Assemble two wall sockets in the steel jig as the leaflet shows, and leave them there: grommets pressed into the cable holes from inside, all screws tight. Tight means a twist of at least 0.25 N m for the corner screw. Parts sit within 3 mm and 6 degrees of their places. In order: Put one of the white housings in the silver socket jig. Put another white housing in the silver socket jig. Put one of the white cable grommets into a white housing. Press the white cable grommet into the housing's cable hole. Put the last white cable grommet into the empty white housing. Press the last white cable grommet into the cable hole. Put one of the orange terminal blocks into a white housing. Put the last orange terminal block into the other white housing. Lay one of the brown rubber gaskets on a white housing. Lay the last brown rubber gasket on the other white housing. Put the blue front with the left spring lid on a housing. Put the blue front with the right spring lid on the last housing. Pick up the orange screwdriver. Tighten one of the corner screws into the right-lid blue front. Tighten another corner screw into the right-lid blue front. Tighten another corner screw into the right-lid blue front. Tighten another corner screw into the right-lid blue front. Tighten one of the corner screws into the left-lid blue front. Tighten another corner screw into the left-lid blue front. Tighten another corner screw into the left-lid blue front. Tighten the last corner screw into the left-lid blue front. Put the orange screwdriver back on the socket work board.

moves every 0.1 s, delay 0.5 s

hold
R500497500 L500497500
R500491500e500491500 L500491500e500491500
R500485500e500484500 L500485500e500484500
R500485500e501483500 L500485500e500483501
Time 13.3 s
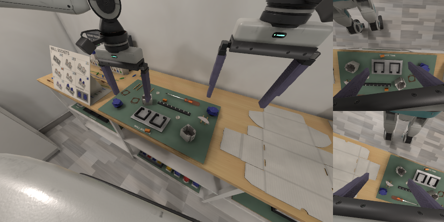C547 R550553310500600500405500531128e603499258 L468571335500600500405500531128e403495298

R500491500 L500492500e500490501
R500498500 L500498500
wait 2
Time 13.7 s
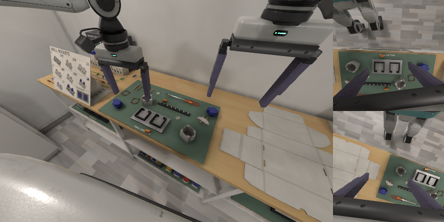C547 R550553310500600500405500531128e602500257 L468571335500600500405500531128e403496298

R500499500
hold
hold
L501500502501500500500
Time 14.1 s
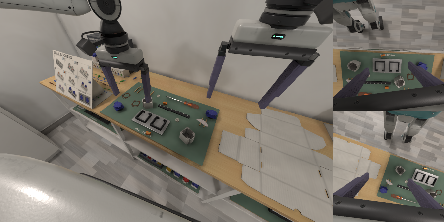C547 R550554310500600500405500531128e603499258 L468572335500600500405500531128e403495298

L501500504502500499500
L502501506504500498500
L503501509505499498500e498498496
L504500512507499497500e499496495
L505499514508500496500e497496494
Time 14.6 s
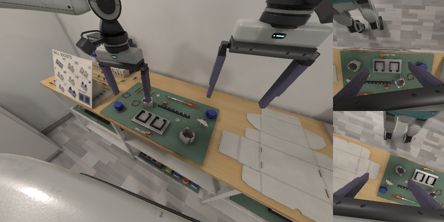C547 R550554310500600500405500531128e603499258 L468572335500600500405500531128e403495298

L506499516509500495500e496496494
L507498518511500494500e496496493
L509496519512501494500e495496492
L510495519513502493500e495496492
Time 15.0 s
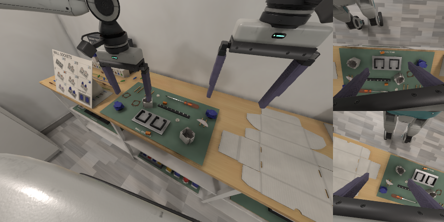C547 R550553310500600500405500531128e603499258 L469572338502600505405501531128e403495297

L512493520513503492500e494495491
L513489519514504491500e493495489
L514486518515505490500e492496488
L516483516516506489500e491496487
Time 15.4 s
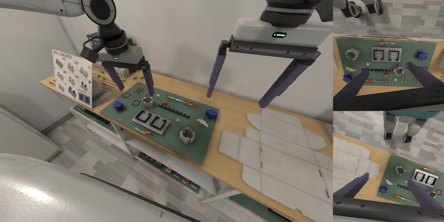C547 R550553310500600500405500531128e603499257 L472571345510598519405503531128e401493295

L518480513516508489500e491497487
L519477510517511489500e490498486
L519473507518514489500e489499485
L518468504520516490500e488500484
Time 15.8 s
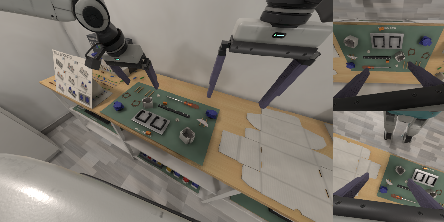C547 R550553310500600500405500531128e603499258 L477568353522590537407508536128e399491291

L516464501522518491500e486502483
L514460496525521493500e485504482
L510457492530523495500e483507482
L505455488535524498500e481511482
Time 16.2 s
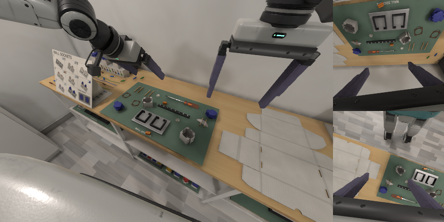C547 R550553310500600500405500531128e603499258 L485560359542574553414512550128e395490285

L500454483541525501500e479516482
L494454477547524502500e478521482
L489458470552523503500e476527483
L486466465555521504500e477533486
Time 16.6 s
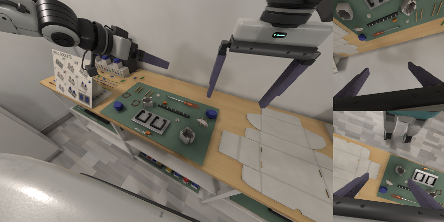C547 R550553310500600500405500531128e603499258 L492544360566547558433502574128e389490278

L486476462555518504500
L488485462552515503500
L491493463549514502500e486541500
L495500464547513502500e490543506
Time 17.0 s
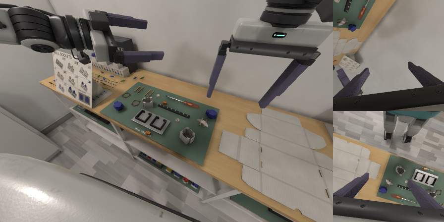C547 R550553310500600500405500531128e603499257 L492524352587514548464452580128e381496269

L500507466546513501500e495541513
L505514466545513501500e499538517
L509520466544514501500e503534521
L511524466544515501500e507530525
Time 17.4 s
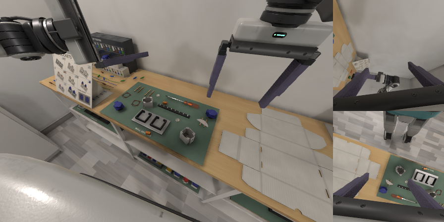C547 R550553310500600500405500531128e603499257 L486513336597489522484404524128e372511264

L512529468543516501500e510526528
L513533470542518501500e513521530
L513536474542519502500e517514532
L512539478541520502500e519508532
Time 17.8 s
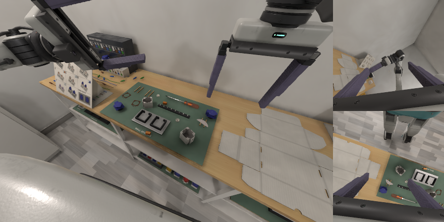C547 R550553310500600500405500531128e603499257 L485516320599486493484410459128e369529269

L510540482539521503500e520503531
L507540487538522504500e521498530
L505539493537522504500e523494529
L502538499535522505500e521490525
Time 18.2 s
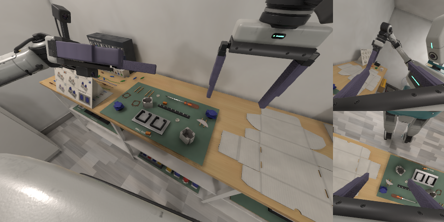C547 R550554310500600500405500531128e603499258 L490529306593501464468453418128e373540280

L499535504533522506500e521487523
L496532510531522507500e521484522
L494528515530521508500e521482518
L492523518528520509500e520479515
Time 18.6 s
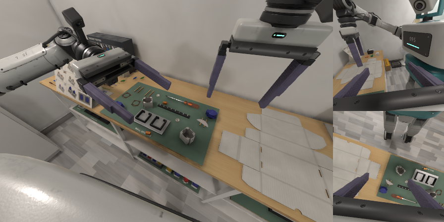C547 R550553310500600500405500531128e603499258 L495546298577532446442504419128e382542293

L491519521525519510500e519479513
L490514523523518510500e519480511
L490509524521516510500e516480508
L489505524519514510500e515481506
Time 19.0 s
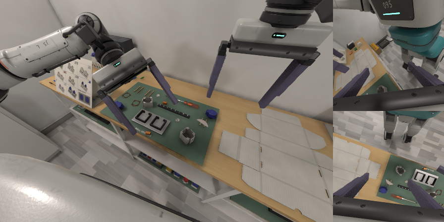C547 R550554310500600500405500531128e603499258 L495562300555565448417532453128e392537304

L490502523516513509500e513481504
L491500522514512509500e512483503
L491498520513510508500e511485502
L492497517511507507500e508488501
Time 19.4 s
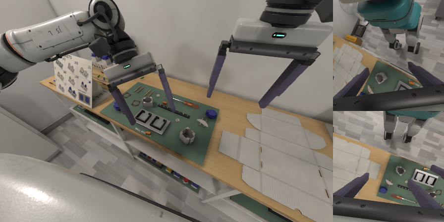C547 R550553310500600500405500531128e603499257 L491570309530589465405530493128e401528310

L494497513508506506500e507490501
L495497511506505505500e505491500
L497498508505503504500
L498499504
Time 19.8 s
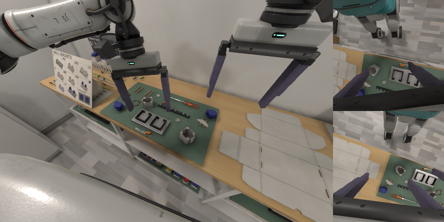C547 R550553310500600500405500531128e603499258 L486571319512598485403515519128e407520312

hold
hold
hold
hold
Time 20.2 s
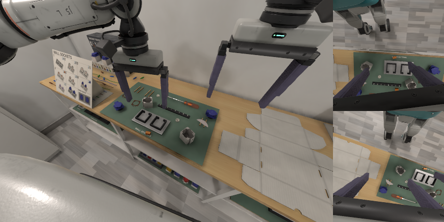C547 R550553310500600500405500531128e603499258 L484570325502600497405502530128e410515312

B500500504
B500500512
B500500521
B500500530
R499500500 L499500500 B500500537
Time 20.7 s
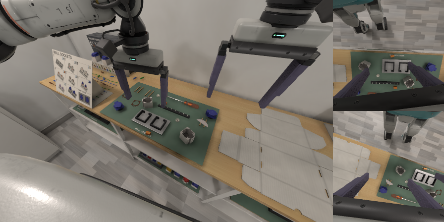C547 R550553310500600500405500531128e603499258 L483570326500600500405500531128e410514312

B501500545
B501500552
R499500501 B500500558
B500500564
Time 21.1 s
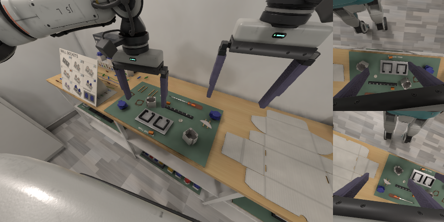C547 R550553310500600500405500531128e603499256 L483570326500600500405500531128e411514313

L499499500 B500500569
B501500573
B501500577
B501500579
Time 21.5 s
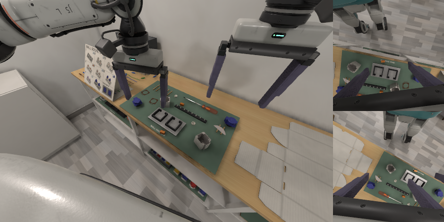C547 R550554310500600500405500531128e603499255 L483570326500600500405500531128e412514314

B500500581
B500500581
B500500581
B501500580
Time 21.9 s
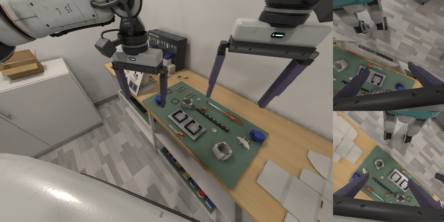C547 R550553310500600500405500531128e603499255 L483570326500600500405500531128e413514314

B501500578
B501500574
L500500499 B500500570
B500500566
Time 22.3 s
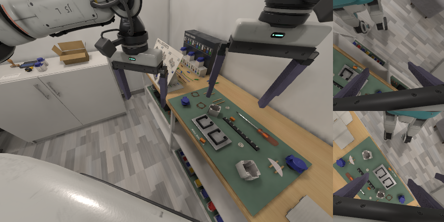C547 R550553310500600500405500531128e604499254 L483570326500600500405500531128e413514314

B500500561
B501500554
B501500547
B500500540
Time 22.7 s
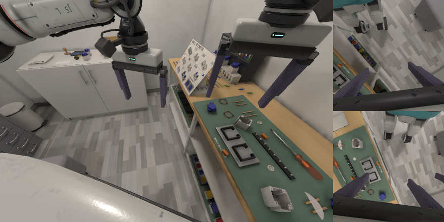C547 R550553310500600500405500531128e603499255 L483570326500600500405500531128e413514314

L501500500 B500500532
B500500524
R501500500 B500500515
R502500500 L501500500 B500500507
